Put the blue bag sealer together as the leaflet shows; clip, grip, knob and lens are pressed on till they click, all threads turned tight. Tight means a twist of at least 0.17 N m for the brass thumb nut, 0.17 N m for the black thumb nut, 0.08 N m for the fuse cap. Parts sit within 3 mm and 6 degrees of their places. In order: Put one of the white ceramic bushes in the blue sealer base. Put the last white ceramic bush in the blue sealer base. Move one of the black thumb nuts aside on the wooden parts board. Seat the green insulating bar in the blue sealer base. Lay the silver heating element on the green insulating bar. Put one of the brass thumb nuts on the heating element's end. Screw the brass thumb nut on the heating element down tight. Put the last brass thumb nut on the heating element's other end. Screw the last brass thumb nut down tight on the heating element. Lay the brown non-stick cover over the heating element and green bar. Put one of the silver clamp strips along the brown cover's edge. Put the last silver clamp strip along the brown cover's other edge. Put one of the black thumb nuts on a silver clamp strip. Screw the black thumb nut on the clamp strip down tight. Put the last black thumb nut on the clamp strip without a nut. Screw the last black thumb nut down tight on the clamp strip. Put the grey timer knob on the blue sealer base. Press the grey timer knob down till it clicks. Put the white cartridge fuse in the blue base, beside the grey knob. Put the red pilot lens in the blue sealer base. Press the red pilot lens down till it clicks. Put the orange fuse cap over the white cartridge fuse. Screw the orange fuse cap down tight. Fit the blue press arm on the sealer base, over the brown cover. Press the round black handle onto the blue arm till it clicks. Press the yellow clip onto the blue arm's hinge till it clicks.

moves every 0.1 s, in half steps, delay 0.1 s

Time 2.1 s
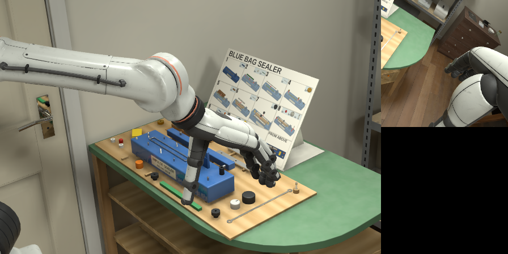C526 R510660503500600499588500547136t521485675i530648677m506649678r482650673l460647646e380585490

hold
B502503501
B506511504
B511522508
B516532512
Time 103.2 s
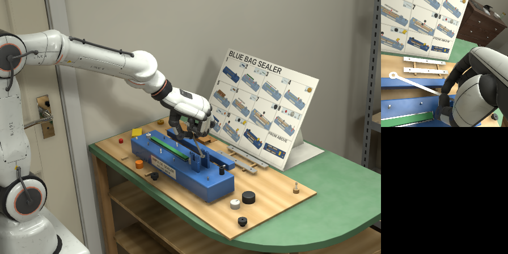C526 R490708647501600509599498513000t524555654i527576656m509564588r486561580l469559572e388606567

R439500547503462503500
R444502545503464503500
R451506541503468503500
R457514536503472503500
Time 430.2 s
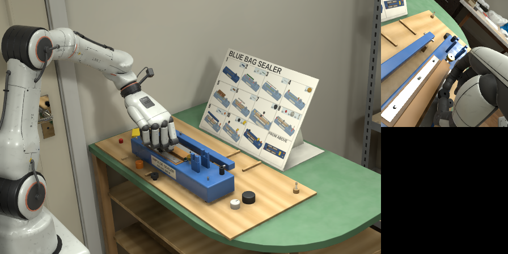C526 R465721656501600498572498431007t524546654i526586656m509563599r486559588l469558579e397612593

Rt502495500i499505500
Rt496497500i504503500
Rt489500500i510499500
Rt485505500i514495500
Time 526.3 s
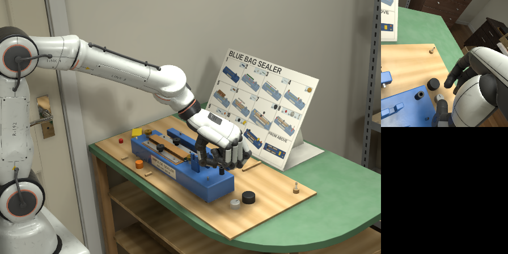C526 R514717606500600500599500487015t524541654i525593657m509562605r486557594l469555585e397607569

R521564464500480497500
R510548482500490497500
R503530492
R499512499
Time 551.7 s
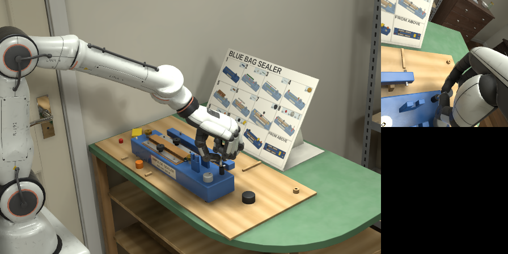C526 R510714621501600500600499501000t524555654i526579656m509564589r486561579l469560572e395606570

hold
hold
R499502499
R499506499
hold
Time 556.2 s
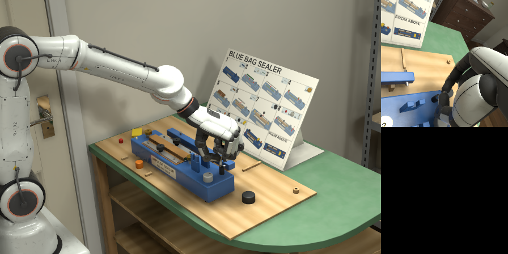C526 R510714621501600500600499501000t526555654i526579657m509564589r486560580l469559572e395606570

R500498497499500487500m500499505r500499504
R499496499496500479500l501499503
R497496500499500484500
hold
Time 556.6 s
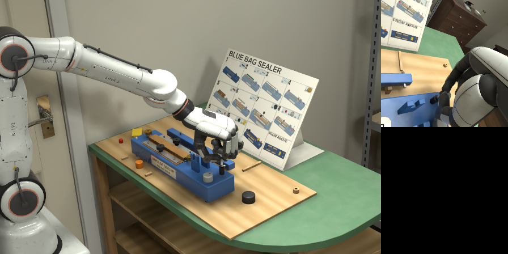C526 R511714621512599499599488501000t525555654i526579657m509562595r486559585l470557577e392606569

hold
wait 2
R500500500
hold
hold
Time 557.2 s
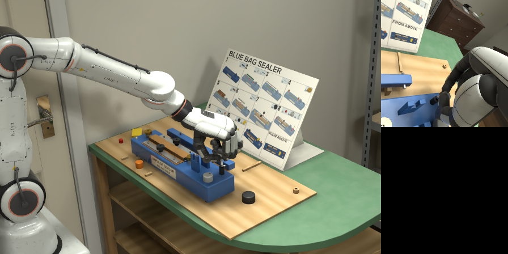C526 R511714621512599499599488501000t525555654i526579657m509562595r486559585l470557577e392606569

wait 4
R497498497
hold
hold
hold
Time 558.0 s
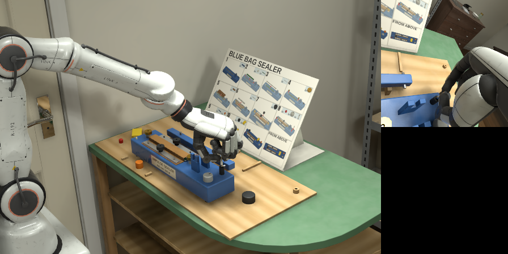C526 R511714621512599499599488501000t525555654i526579657m509562595r486559585l470557577e392606569

R499504499
R499506499
R500506500
hold
hold
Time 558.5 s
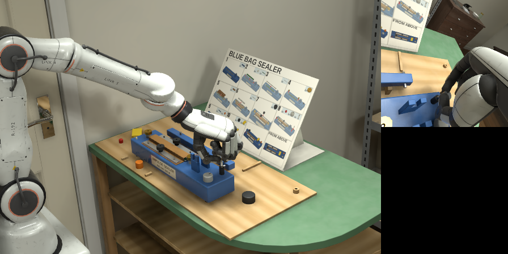C526 R511715621512599499599488501000t525555654i526579657m509562595r486559585l470557577e393606569

hold
R499500499
hold
hold
R499500499
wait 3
R499502499
R499506499
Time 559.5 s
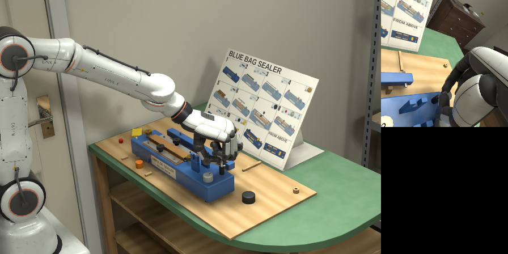C526 R511715621512599499599488501000t525555654i526579657m509562595r486559585l470557577e393606569

R499510499
R499510499
R499508499
R500506500
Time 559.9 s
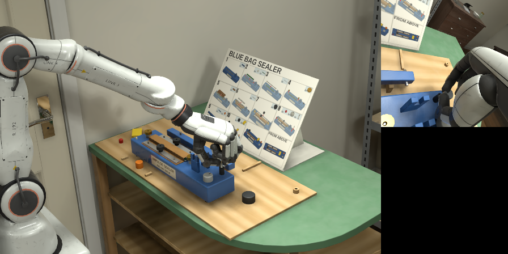C526 R511718621512599499599488501000t525555654i526579657m509562595r486559585l470557577e394606569

R500504500
hold
hold
Rl500500499
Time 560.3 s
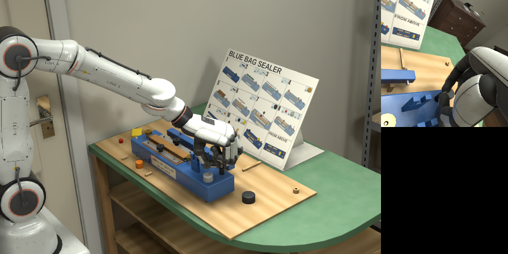C526 R511719621512599499599488501000t525555654i526579657m509562595r486559585l470557577e394606570

Rt500501500i500499499
Rt500499500i500501500l500500501
Rl500500501
Rt500498500i500502500
Rt500498500i500502500
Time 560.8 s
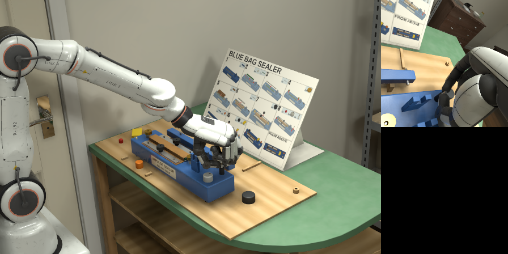C526 R511719621512599499599488501000t525554654i526580657m509562595r486559585l469557577e394606570

Rt500496500i499503500
Rt500496500i499504500m500500503r500500503l501500502
Rm500499507
Rt500498500m499500508l500500502
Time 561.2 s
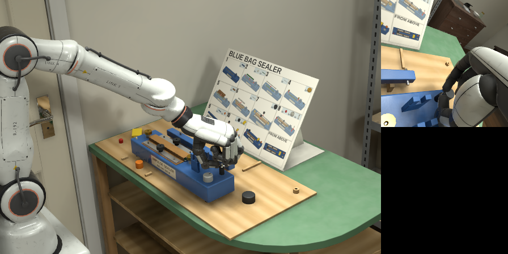C526 R511719621512599499599488501002t524550654i525585657m509562597r486559587l469557579e394606570

Rm499499505r500500503l500500502
R499494499m500500503l500500502
R499490499i500499499m500500502r499500503l500500502
R499482499m500501502r499500503l500500502
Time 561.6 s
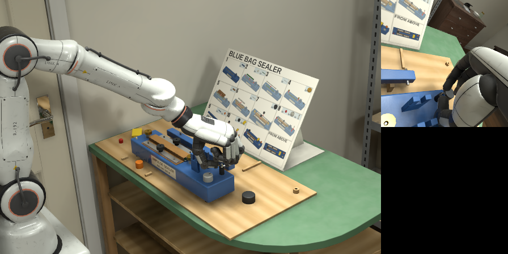C526 R511718621512599499599488501004t524549654i525586657m509561604r486559590l469557581e394606570

R499474499r500499502
R497478500r500499502l501499501
Rl501499501
Rr500499501
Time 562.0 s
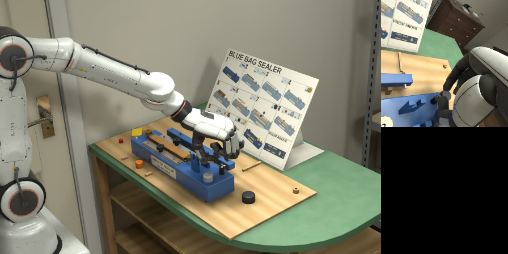C526 R511714621512599499599488501004t524548654i525586656m509562605r486558592l469557583e392606569

Rl501499501
Rt500499500i500501500
R499490499t500495500i500504500
R499480499
R493474504500496500500
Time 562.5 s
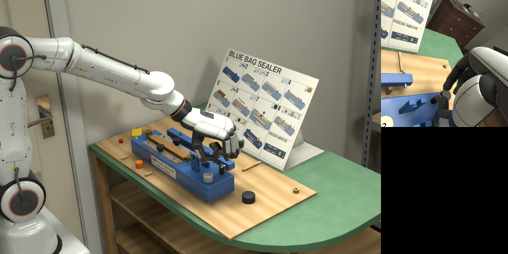C526 R510713621512599499599488501008t524546654i525588656m509562605r486557594l470555584e391606568

R484476515500490500500
R470482532500480500500
R451492550501468501500
R435498565500458503500
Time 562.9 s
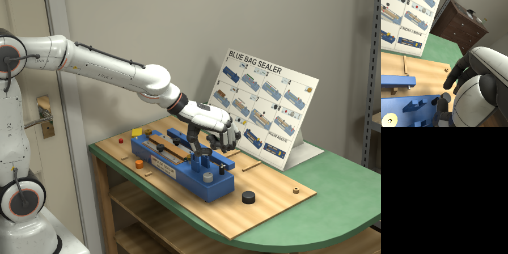C526 R506709626512599500599488512011t524544654i525590657m509562605r486557594l470555584e386605565

R423500579500452503500
R417500584500448506500
R417500584500446506500
R420500584501448504500
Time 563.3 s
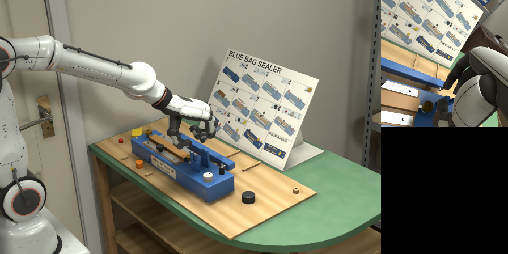C526 R491709641510599502590490542011t524543654i525590657m509562605r486557594l470555584e383605563

R417500587501448504500
R419500586501448507500
R417500587501446507500
R416498588500446506500
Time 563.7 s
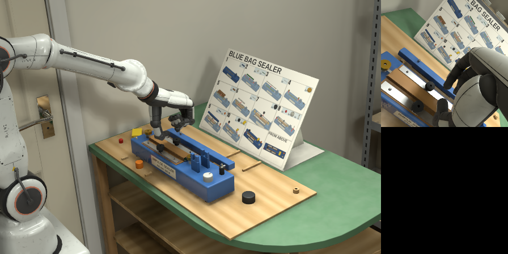C526 R472709661507600504565493576011t524543654i525590657m509562605r486557594l470555584e384605564

R413498591501444504500
R416498588501446504500
R416500588500446506500
R414506590500446506500
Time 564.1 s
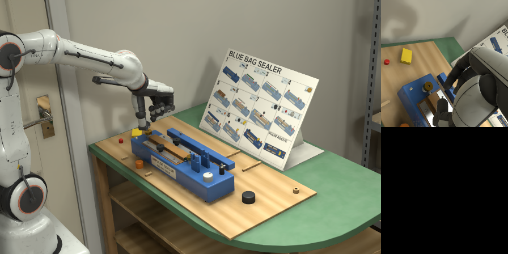C526 R454709680504600503529496596011t524543654i525590657m509562605r486557594l470555584e389606571

R414518590500446506500
R419536586500448506500
R427556575501454504500
R442570558503464503500
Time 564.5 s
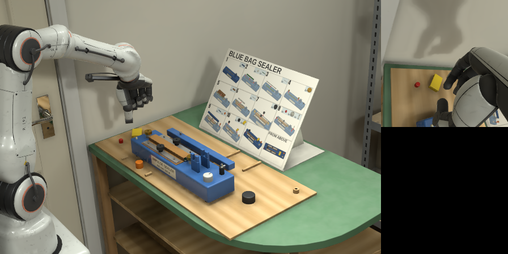C526 R436715699502600501490499599011t524543654i525590657m509562605r486557594l470555584e397610587

R461572537501476501500
R480560519503486503500
R491540505
R499522499
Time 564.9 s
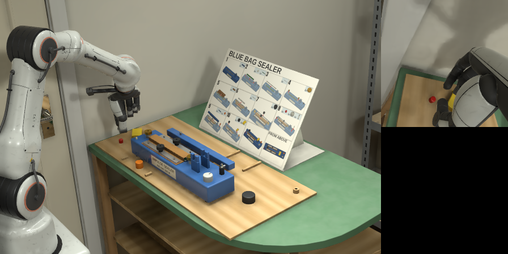C526 R429729707501600501474500596011t524543654i525590657m509562605r486557594l470555584e400614596

hold
hold
R499498499500500500500
hold
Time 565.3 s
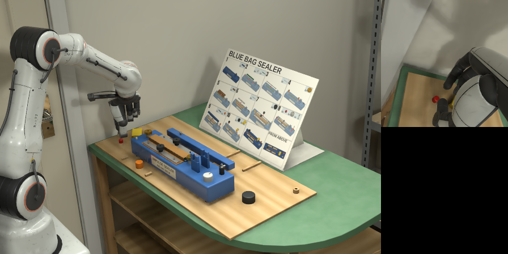C526 R428731707500600502474499597011t524543654i525590657m509562605r486557594l470555584e401614597

hold
R502512496
R500528494
R499532496
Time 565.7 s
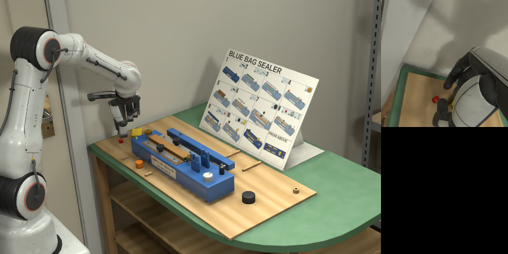C526 R428732707500600501474499597011t524543654i525590657m509562605r486557594l470555584e401614597

R500526497
R500518497
R500512497
R500508497
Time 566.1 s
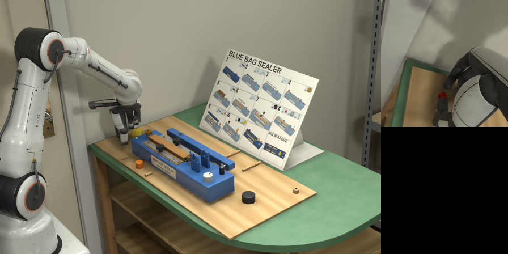C526 R428738707500600501474499596011t524543654i525590657m509562605r486557594l470555584e403616600

R500506497
hold
Ri499500500
hold
hold
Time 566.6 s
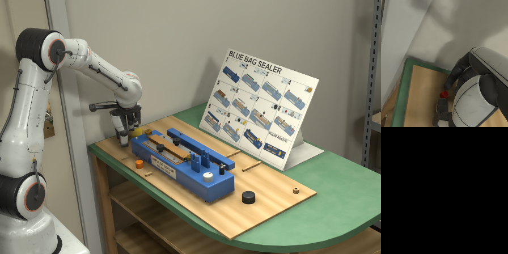C526 R428740707500600501474499597011t524543654i525589656m509562605r486557594l470555584e403616601

Rt500504501i500498501
Rt500505501i500496501
Rt500505500
Rt500503500i501495500
Rt500502500i501494500
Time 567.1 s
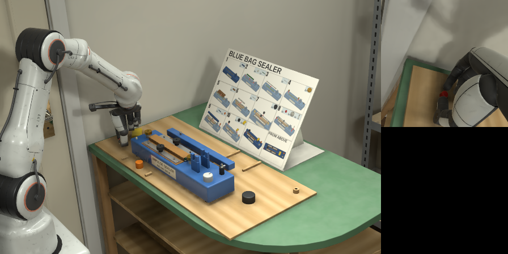C526 R428739707500600501474499597004t524549655i525586657m509562605r486557594l470555584e403616600

Rt500502500
Rt500503500i500495500
Rt500500499i500499499
Rt500501498i500497498m500500498r500500498l500500498
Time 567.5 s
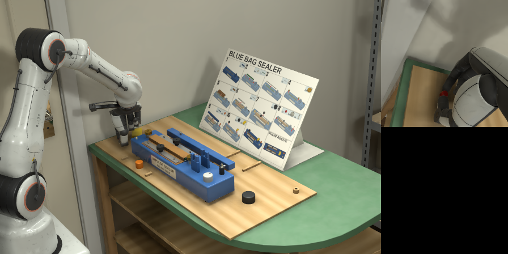C526 R428739707500600501474499597001t524550655i525583657m509562605r486557594l470555584e403616600

Rt501503498i501496498m500500495r500500496l501501496
Rr500500496
Ri501496499m500500495r500500496l501501496
Rt500504499m500500496r500500496l501501497
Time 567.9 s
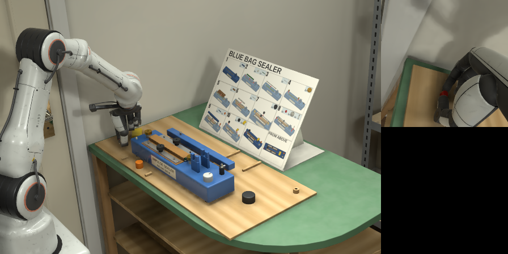C526 R429740707500600501474499597001t525550654i526582656m509562600r486557589l470556580e403616601

Rm500500496r500501496l501501497
Rm500500496r500501496l500501497
R500498497m500500496r500501496l500501497
R500492497m500500496r500501496l500501497
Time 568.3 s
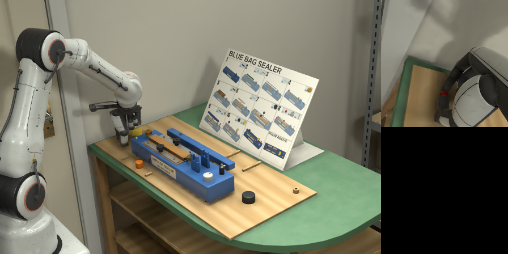C526 R428740707500600501474499597001t524550654i526582656m509562595r486558585l470558576e403616601

R500482497m500500496r500501496l500501497
R503464492
R507450485500502500500i500496498m500502498r499502498
R521440469500506500500
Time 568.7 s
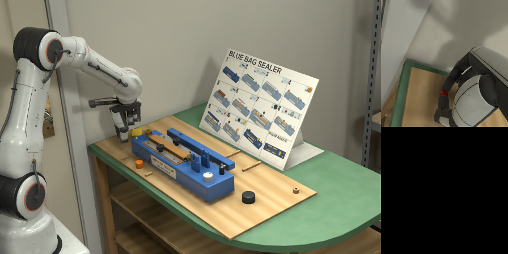C526 R429733705500600501474499597001t524550654i526582656m509563590r486559580l469559573e401614597

R535436450500508500500
R547442430500510500500
R554456421499512501500
R550476425499512501500
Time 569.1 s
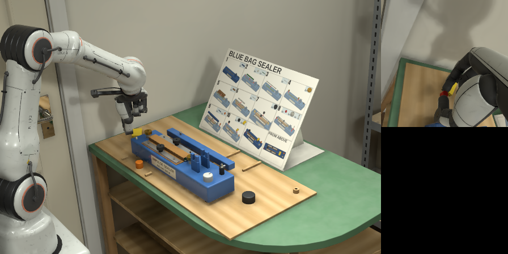C526 R439721692500600502482498598002t524550654i526582656m509564590r486560580l469559573e398609584

R541488439497510500500
R526498461497506500500
R513502479
R504508490
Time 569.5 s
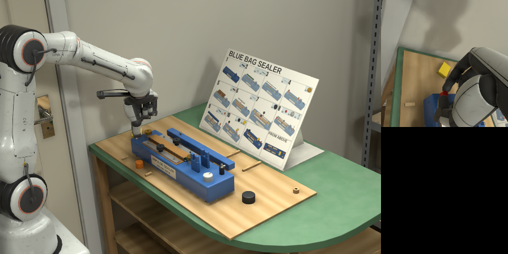C526 R445720683500600502487498599002t524550654i526582656m509564590r486560580l469559573e397608580

R502512496
hold
hold
hold
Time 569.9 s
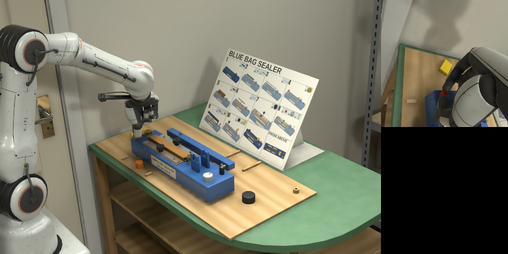C526 R445722683500600501487499599002t524550654i526582656m509564590r486560580l469559573e397608580

R501500499
R501502499
hold
R500500497
hold
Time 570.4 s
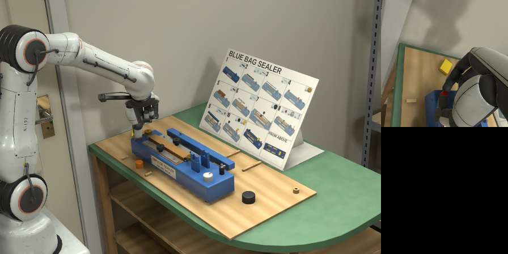C526 R445723683500600501487499599002t524550654i526582656m509564590r486560580l469559573e397608581

hold
R499502499
R499504499
R500504497
R501502499
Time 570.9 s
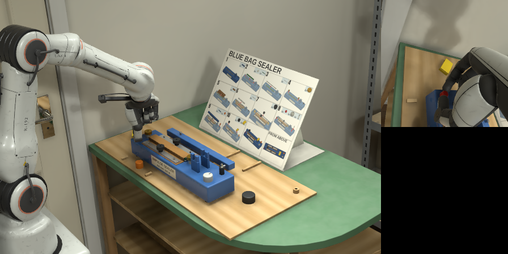C526 R445723683500600501487499599002t524550654i526582656m509564590r486560580l469559573e398608581

hold
hold
hold
hold
R500500497
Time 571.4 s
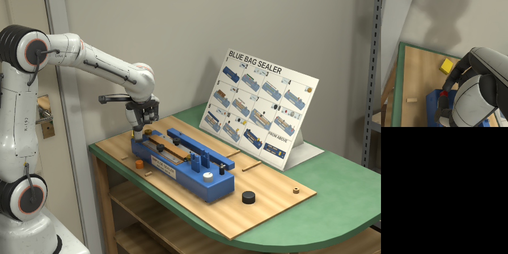C526 R445724683500600501487499599002t524550654i526582656m509564590r486560580l469559573e398609581

R500502497
hold
hold
hold
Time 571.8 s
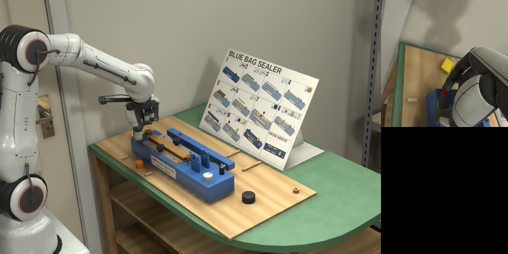C526 R445724683500600501487499599002t524550654i526582656m509564590r486560580l469559573e398609581

Rt500502499i500498499
Rt501500500i500499500
Rt500499500i500501500
Rt500498500i500502500
Rt500498500i500503500
Rt500497500i500503500
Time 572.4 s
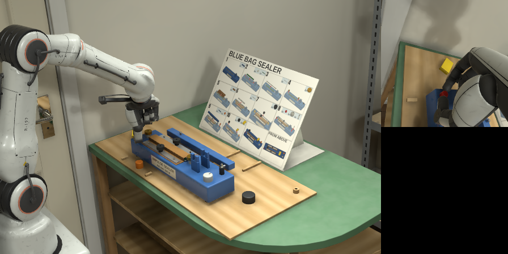C526 R445724683500600501487499599004t524548655i526583656m509564590r486560580l469559573e398609581

Rt500496500i499505500m500499506r500499502l500499502
Rt500497500m500499508r500498509l501497508
Rm500500508l500499506
Rm500500508r500499504l500499503
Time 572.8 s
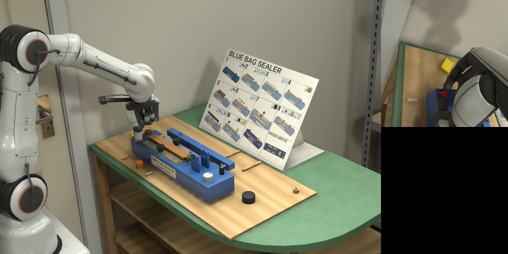C526 R445724683500600501487499599010t524544655i525589656m509563596r486558586l469557578e398609581

R499494499m500498506r500500503l500500502
R499490499m500499505r500500503l501500502
R500484497r500500503l501500502
R500478497m500500502r500500503l501500502
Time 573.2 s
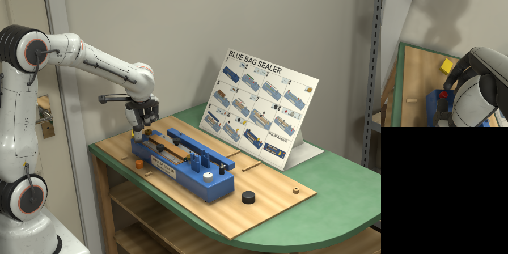C526 R445723683500600501487499599010t524544655i525589656m509561603r486558590l469557581e398608581

R500480497l500500502
Rr500499502l500500502
Rl500499502
Rl501499501
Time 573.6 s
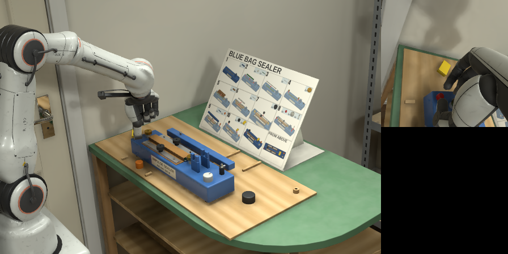C526 R445720683500600501487499599010t524544655i525589656m509561605r486557594l469556584e397608580

Rl501499501
Rt500505500i500495500
hold
Ri501495500
Rt500503500i501495500
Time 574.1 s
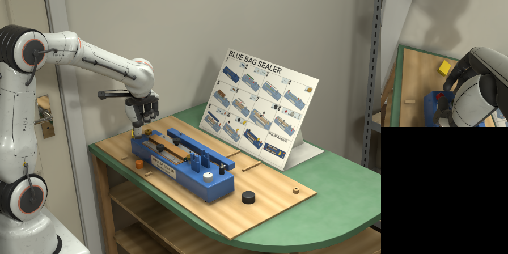C526 R445720683500600501487499599004t524548655i525585657m509561605r486557594l470555585e397608580

Ri501495500
Rt500503500i500495500
Rt500503500i500495500
Rt500504500i500495500
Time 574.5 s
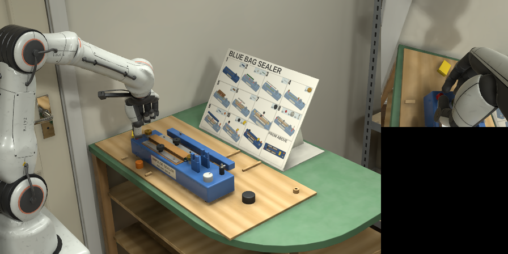C526 R445720683500600501487499599000t524551655i526580657m509561605r486557594l470555585e397608580

Rt500504500i501495500
Rt500504500
Rt500504500
Rt500505500
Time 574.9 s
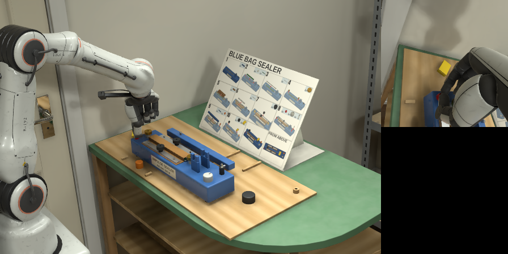C526 R445720683500600501487499599000t524555655i527575657m509561605r486557594l470555585e397608580

Rt501505497i501493496m499501499r500501499l500500499
Rt500502498i500496498m500499495r500500496l501501496
Rm500500495r500500496
Rm500500495r500500496l501501496
R500502497m500501496r500501496l500501497
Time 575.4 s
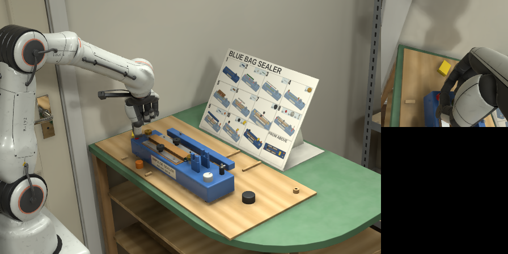C526 R445720683500600501487499599000t524556655i527574657m509561601r486557590l470556581e397608580

R500504497t501502499i501498499
R500506497r500501498
R499506499i500499499
R499510499
